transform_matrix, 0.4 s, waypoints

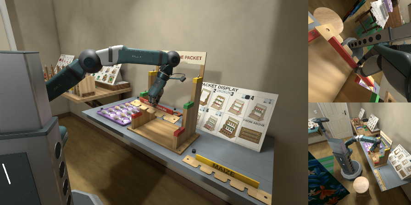R 46 -546 187, 39 -7 -92, -48 83 -27, 0, tips 17 37 124, 17 53 125, 6 45 62. Base. Camera -646 -342 446, 91 -26 -33, -27 -96 4
matrix: -0.784 -0.484 0.389 0.046 -0.549 0.832 -0.072 -0.546 -0.290 -0.270 -0.918 0.187; gripper: 0.000; thumb: 0.017 0.037 0.124; index: 0.017 0.053 0.125; middle: 0.006 0.045 0.062
base: 0.000 0.000 0.000

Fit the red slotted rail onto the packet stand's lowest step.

matrix: -0.816 -0.444 0.370 0.033 -0.505 0.860 -0.081 -0.557 -0.282 -0.253 -0.925 0.165; gripper: 0.001; thumb: 0.018 0.047 0.121; index: 0.019 0.042 0.122; middle: 0.006 0.044 0.063
base: 0.000 0.000 0.001
